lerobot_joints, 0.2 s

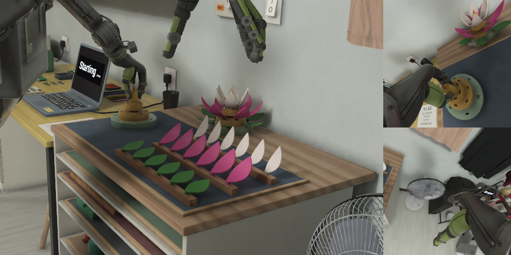R joints 80 79 -43 114 -98 93 -149, 420 -380 387, 0 -1 -100, 100 0 0, 96, tips 15 -12 123, 21 106 124, 4 106 125, -13 107 122, -28 104 102. L joints 35 110 -74 127 31 -47 101, 289 515 107, -1 0 -100, -72 -69 0, 17, tips 14 -28 124, 24 -61 125, 6 -60 125, -10 -43 56, -22 -42 51. Torso joints 455. Base. Camera 334 -1085 493, 9 95 -29, 100 -8 4
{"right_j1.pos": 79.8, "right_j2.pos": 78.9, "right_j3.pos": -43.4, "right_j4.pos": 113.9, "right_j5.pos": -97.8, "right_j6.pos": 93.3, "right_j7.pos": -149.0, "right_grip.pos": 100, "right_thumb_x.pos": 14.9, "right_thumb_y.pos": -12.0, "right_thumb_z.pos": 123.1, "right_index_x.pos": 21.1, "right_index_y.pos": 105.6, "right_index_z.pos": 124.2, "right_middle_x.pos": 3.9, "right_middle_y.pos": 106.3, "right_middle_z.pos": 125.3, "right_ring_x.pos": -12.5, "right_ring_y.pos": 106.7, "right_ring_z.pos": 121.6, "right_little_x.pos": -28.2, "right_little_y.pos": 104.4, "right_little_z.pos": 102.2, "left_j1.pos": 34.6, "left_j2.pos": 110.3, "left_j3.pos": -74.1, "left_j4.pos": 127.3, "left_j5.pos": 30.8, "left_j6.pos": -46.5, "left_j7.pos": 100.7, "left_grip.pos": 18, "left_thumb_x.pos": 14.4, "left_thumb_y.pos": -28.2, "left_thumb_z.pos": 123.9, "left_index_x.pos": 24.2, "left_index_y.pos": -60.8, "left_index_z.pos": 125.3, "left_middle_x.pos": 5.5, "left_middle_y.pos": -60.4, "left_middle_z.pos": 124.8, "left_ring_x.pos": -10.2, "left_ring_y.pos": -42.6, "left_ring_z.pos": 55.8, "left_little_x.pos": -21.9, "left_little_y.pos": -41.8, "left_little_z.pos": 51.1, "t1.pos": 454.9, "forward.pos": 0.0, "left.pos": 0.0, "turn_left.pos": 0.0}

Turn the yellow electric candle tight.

{"right_j1.pos": 79.9, "right_j2.pos": 78.7, "right_j3.pos": -43.4, "right_j4.pos": 113.9, "right_j5.pos": -97.9, "right_j6.pos": 93.4, "right_j7.pos": -148.9, "right_grip.pos": 100, "right_thumb_x.pos": 14.9, "right_thumb_y.pos": -12.0, "right_thumb_z.pos": 123.1, "right_index_x.pos": 21.1, "right_index_y.pos": 105.6, "right_index_z.pos": 124.3, "right_middle_x.pos": 3.9, "right_middle_y.pos": 106.3, "right_middle_z.pos": 125.3, "right_ring_x.pos": -12.6, "right_ring_y.pos": 106.7, "right_ring_z.pos": 121.6, "right_little_x.pos": -28.2, "right_little_y.pos": 104.3, "right_little_z.pos": 102.2, "left_j1.pos": 31.6, "left_j2.pos": 113.6, "left_j3.pos": -76.1, "left_j4.pos": 123.6, "left_j5.pos": 26.5, "left_j6.pos": -27.0, "left_j7.pos": 89.9, "left_grip.pos": 3, "left_thumb_x.pos": 17.8, "left_thumb_y.pos": -58.3, "left_thumb_z.pos": 112.1, "left_index_x.pos": 21.1, "left_index_y.pos": -44.7, "left_index_z.pos": 119.4, "left_middle_x.pos": 5.2, "left_middle_y.pos": -46.5, "left_middle_z.pos": 118.7, "left_ring_x.pos": -10.3, "left_ring_y.pos": -42.8, "left_ring_z.pos": 55.6, "left_little_x.pos": -21.3, "left_little_y.pos": -41.0, "left_little_z.pos": 51.4, "t1.pos": 454.7, "forward.pos": -0.1, "left.pos": 0.0, "turn_left.pos": 0.0}
